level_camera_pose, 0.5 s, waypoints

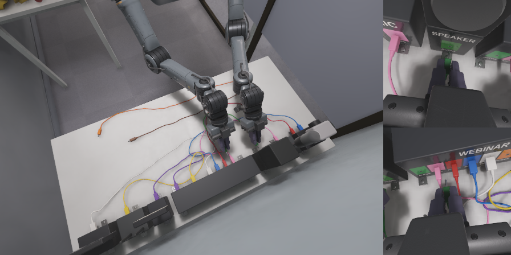R 147 702 170, 27 77 -58, -91 0 -41, 11. L 290 732 207, 28 76 -59, -90 0 -43, 11. Base. Camera 794, 1 94 34, 100 -2 0
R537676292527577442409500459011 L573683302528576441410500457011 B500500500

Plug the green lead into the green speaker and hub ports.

R537676292527577442409500458000 L573684301528576441410500457000
